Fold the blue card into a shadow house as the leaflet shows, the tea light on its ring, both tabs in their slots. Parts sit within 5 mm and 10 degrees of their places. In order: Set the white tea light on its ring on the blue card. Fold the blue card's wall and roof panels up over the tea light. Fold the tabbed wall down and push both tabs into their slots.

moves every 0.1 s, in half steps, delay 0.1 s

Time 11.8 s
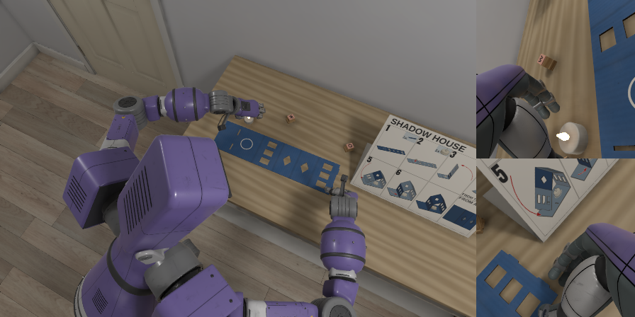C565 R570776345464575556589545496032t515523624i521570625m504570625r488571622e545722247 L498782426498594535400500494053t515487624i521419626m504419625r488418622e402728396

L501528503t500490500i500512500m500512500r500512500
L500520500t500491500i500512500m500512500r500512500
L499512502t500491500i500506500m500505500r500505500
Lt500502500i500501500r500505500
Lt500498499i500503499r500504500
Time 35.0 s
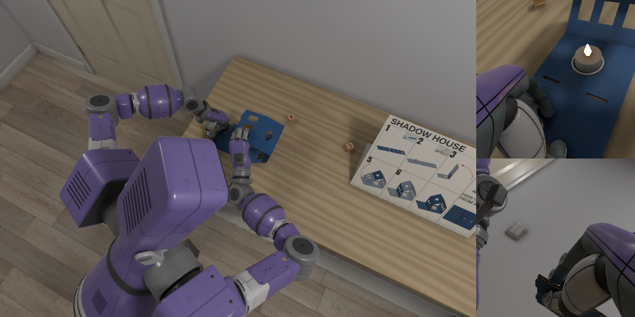C565 R489755393515535593480409537000t516537624i521552626m504551623r487548621e531733286 L468790410493593465411478459019t517477606i517429608m506456574r490460566e382721395

R491512511482500468500e505474515
R492510509483500466500e506470517
R493506508484500467500e506466517
R496506507482500468500t500515494i499487495e505466519
R496506507482502468500e506458522
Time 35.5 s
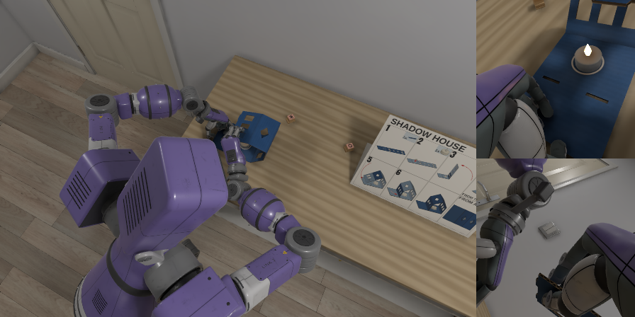C565 R486758395527541587454426549000t516537624i521552626m504551623r488547621e532725290 L468790410493593465411478459019t517477606i517429608m506456574r490460566e382720394

R496506507482502468500
R496506507483500466500
R496510507483500466500e496468523
R495514509482502468500e491478523
R493516508482502468500e486476527
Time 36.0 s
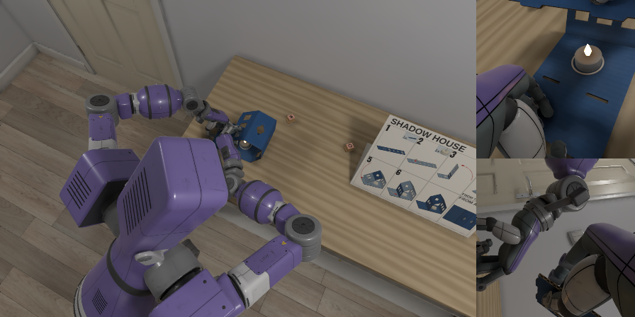C565 R485760395540543581435451558000t516537624i521552626m504550623r488547621e531717296 L468790410493593465411478459019t517477606i517429608m506456574r490460566e382720394

R493520508483502466500e484480527
R492526509483502466500e482490526
R492530509483502466500e480500525
R490532508483500466500e476504525
R489538510482500468500t499516495i499488495e473510526
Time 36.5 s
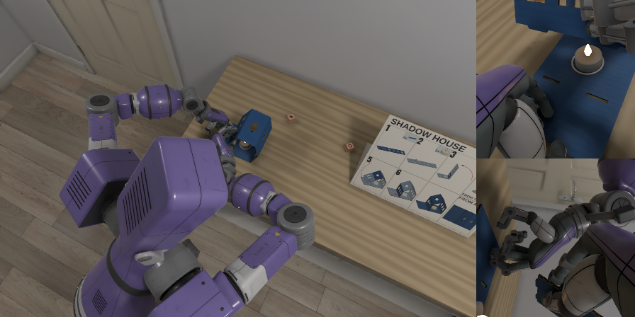C565 R483766396554540574425483564000t516537624i521552626m504550623r488547621e526715303 L468790410493593465411478459019t517477606i517429608m506456574r490460566e382720394

R486548512482502468500e467526524
R482556515484502467500e460544520
R480556514486502473500e460552513
R483554513489502479500e462554505
R492536509492500486500e476536502 Li497489505
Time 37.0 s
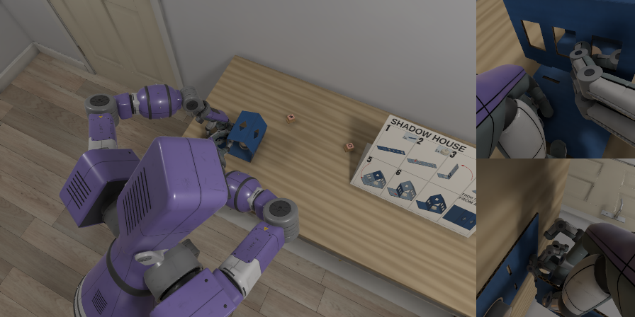C565 R479779398565533568425513565000t515537624i521551626m504551623r488548621e516727307 L468790410493593465411478459019t517477606i517429608m506456574r490460566e382720394

R499512506
hold
hold
R509506501501502505500i499489495r501497499
R513510498503502507500e510520480
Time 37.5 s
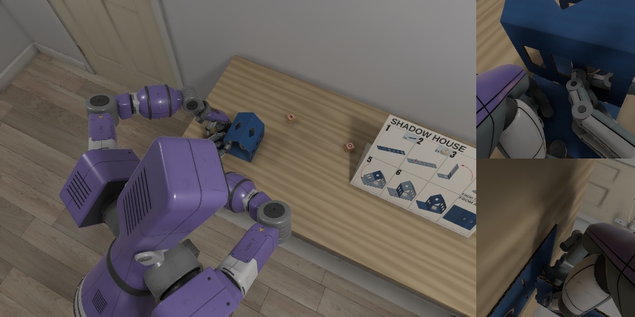C565 R478782399566532568425518564000t515537624i521551626m504551623r488548621e515729307 L468790410493593465411478459019t517477606i517429608m506456574r490460566e382720395

R512512500501500505500e505526480
R506512501e502522485
R505508503501502503500
hold
R502502504
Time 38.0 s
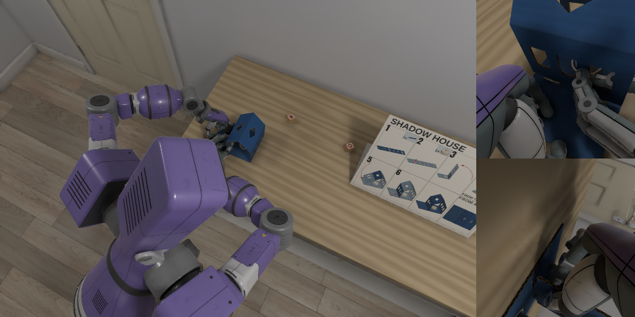C565 R479784398565533568425514564000t515537624i522551625m504551623r488548621e516733303 L468790410493593465411478459019t517477606i517429608m506456574r490460566e382721395

R502502504500500500500
hold
hold
R502504504
R501506505e496512495
R502506504e496518491
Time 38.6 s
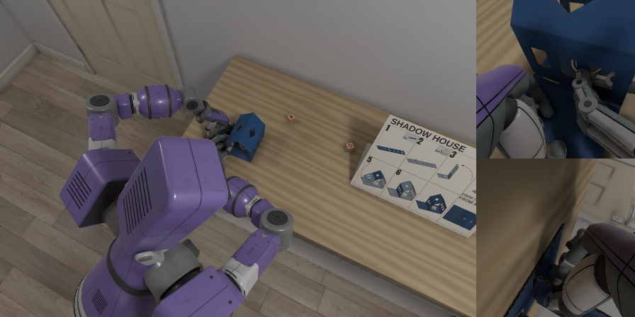C565 R479784398565533569425514564000t515537624i522551625m504551623r488548621e516734303 L468790410493593465411478459019t517477606i517429608m506456574r490460566e382721395

R505506503e497516489
Re496514491
R502504504
R501506505e494514494
R502508504e493518491
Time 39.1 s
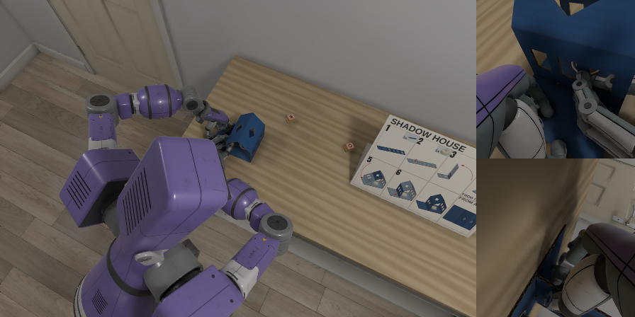C565 R479785398565533569425514564000t515536624i521551625m504550623r488548621e515738300 L468790410493593465411478459019t517477606i517429608m506456574r490460566e382720394

Re495514492 Li497490505
Rt501516494i499490496r500496498
hold
hold
R501504503t500510497i499494498m500499500r501497499 Li498490505
R502504501t500502500i499499500m500499500r501500500e497512493
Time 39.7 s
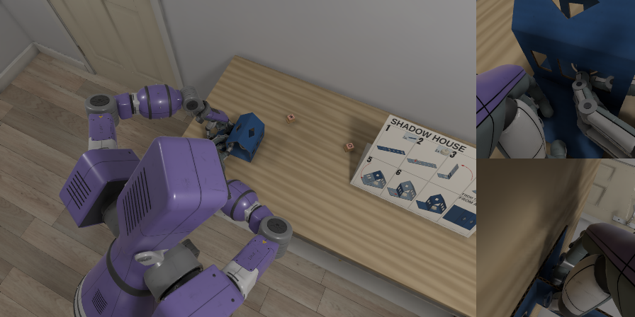C565 R479785398565533569425514564000t515536624i522551625m504551623r487548621e514740299 L468790410493593465411478459019t517477606i517429608m506456574r490460566e382720394

Rt500499500i500501500m500501500r500501500e496518488
R502504501t500499500i500502500m500502500r500502500
R500502500t500499500i500504500m500503500r500502500
R498502496t500498500m500503500r500503500
R488498477t500493500i500511500m500509501r500509500 Li497490506
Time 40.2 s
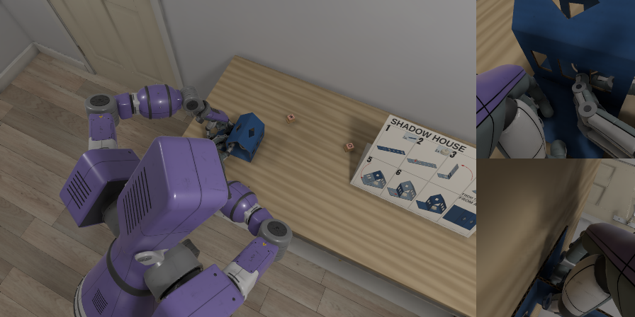C565 R479785398565533568425514564005t515534625i522555626m504553624r487551621e514742297 L468790410493593465411478459019t517477606i517429607m506456574r490460566e382720395

R479494457i500511500m500511501r500514500 L491524495
R474480442497502501500m500509501r500511500 L493514496
R474464438492504502500t500499500i499504500m500505501r500508500 L493498496
R483442446485508502500 L491468499i498490504
R491424453480510502500 L486438501
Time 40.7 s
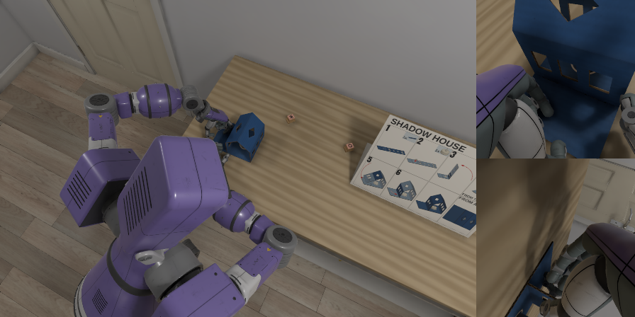C565 R473777383566538564427517566022t515528625i521566626m504565625r487565621e518742293 L467786409490593464412475460023t517477606i515421613m506456574r490460566e381719395

R492422458477508503500e516456524 L468420499i500503498
R494422459477508503500e511454528 L446422496i501508496
R494434466483508501500e503464525 L445440495i501508496
R497450475486508501500 L454458496i501506496
R499472486 L474480496
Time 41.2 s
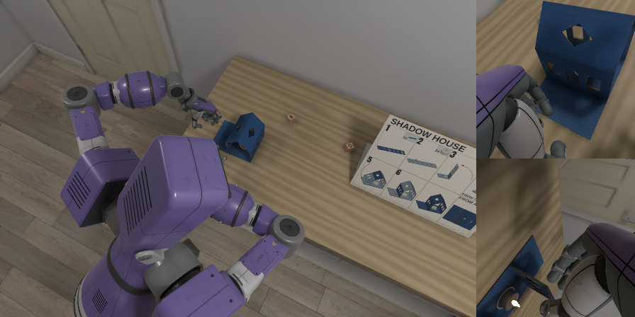C565 R472760372570550552431527567022t515528625i521566626m504565625r487566621e521732299 L455769408490593463412474460020t516477606i516428609m506456574r490460566e370705392

L493494500i500501499
R500498500
hold
hold
hold
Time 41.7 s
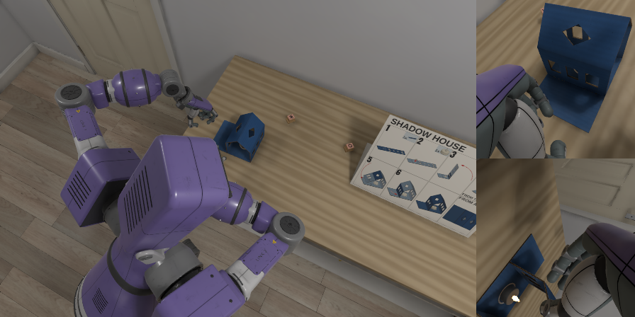C565 R472758372570550551431528567022t515528625i521566626m504565625r487566621e521732299 L454768408490592463412474460019t516477606i517429607m506456574r490460566e369704392

hold
hold
hold
hold
hold
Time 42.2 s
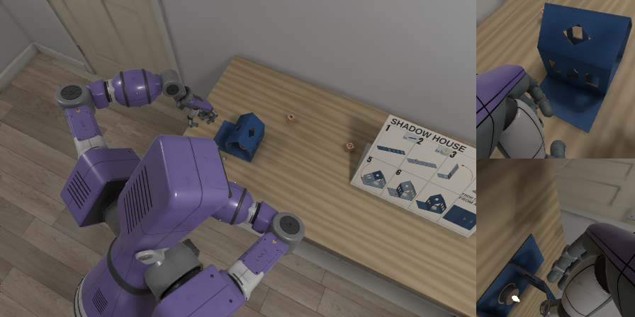C565 R472758372570550551431528567022t515528625i521566626m504565625r487566621e521732299 L455768408489592463412474460020t516477606i517429607m506456574r490460566e369704392

hold
hold
hold
hold
hold
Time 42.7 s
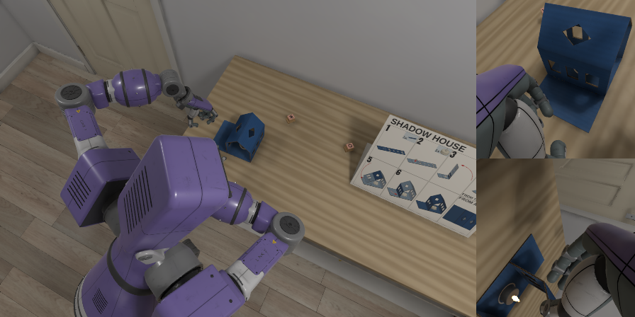C565 R472758372570550551431528567022t515528625i521566626m504565625r487566621e521732299 L455768408489592463412474460020t516477606i517429607m506456574r490460566e369704392

done
